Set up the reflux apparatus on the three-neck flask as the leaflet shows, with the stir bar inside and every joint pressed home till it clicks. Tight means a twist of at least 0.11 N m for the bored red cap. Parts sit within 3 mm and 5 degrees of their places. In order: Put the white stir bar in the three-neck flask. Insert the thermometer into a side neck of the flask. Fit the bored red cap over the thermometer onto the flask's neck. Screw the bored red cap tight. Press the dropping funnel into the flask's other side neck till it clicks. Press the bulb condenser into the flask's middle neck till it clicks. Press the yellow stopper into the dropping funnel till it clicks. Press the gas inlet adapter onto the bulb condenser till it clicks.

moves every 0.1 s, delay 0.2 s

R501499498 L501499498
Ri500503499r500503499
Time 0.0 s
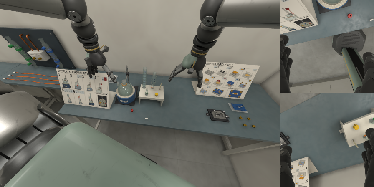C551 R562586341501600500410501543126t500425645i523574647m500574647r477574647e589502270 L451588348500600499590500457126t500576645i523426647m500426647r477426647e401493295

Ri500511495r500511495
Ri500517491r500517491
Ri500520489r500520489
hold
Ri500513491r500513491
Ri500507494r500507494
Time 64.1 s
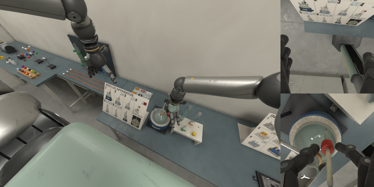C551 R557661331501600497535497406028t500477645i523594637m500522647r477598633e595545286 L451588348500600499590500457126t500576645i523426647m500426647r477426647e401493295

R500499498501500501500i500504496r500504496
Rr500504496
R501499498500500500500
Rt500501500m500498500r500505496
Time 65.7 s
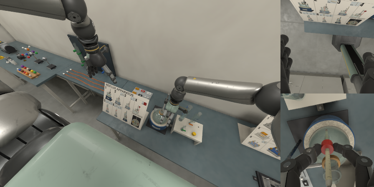C551 R557661331501600497438498421016t500482644i523596634m500516646r477593637e599552284 L451588348500600499590500457126t500576645i523426647m500426647r477426647e401493295

R501499498500531499500i500493504
Ri500493504r500493504
Ri500493504r500493504
R501499499500500500500i500493504r500493503
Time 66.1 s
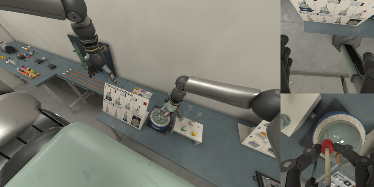C551 R557661331500600497405499468016t500483644i523588640m500516646r477586641e601559283 L451588348500600499590500457126t500576645i523426647m500426647r477426647e401493295

Ri500493503r500496502
hold
R501499498500501499500t500519491i500498501m500470485r500499501
R501499498500507499500t500507497i500502499m500489496r500499500
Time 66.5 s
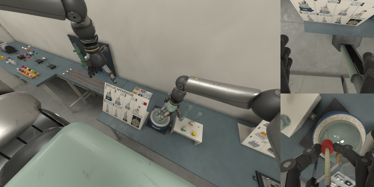C551 R557661331500600497405499468016t500483644i523580644m500516646r477579644e601559283 L451588348500600499590500457126t500576645i523426647m500426647r477426647e401493295

R501499499500513499500t500499500i500503499m500500501r500500499
R501499498500510500500m500501500r500501499
R500499498501499500500t500499500
R500499499501476501500t500499500m500500499r500501500e496492504
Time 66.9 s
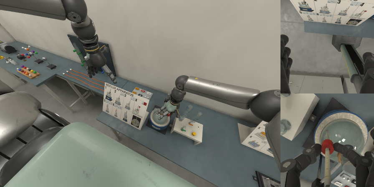C551 R557661331501600497402500480019t500481644i523581644m500518647r477578645e601560283 L451588348500600499590500457126t500576645i523426647m500426647r477426647e401493295

R500499499500453502500t500497500m500501499
R500499498500443502500
R500499498501441502500m500501500
R500499499501442502500i500504498m500501500r500504498e493483504
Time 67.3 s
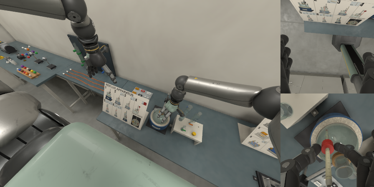C551 R557660331500600497421498439022t500479645i523582643m500519646r477580644e600556283 L451588348500600499590500457126t500576645i523426647m500426647r477426647e401493295

R501499499501441502500t500499500i500512493m500502500r500513493
R500499499500441502500i500515490m500502500r500516491
R500499499500445502500i500515490r500515490e490484504
R500499499500466502500t500499500i500510492r500510492
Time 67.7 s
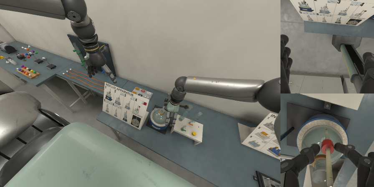C551 R557660331500600497498497400025t500478645i523588640m500521646r477587641e598549284 L451588348500600499590500457126t500576645i523426647m500426647r477426647e401493295

R501499498i500507495r500505496
Ri500504497r500506495
R501499498501500500500
hold
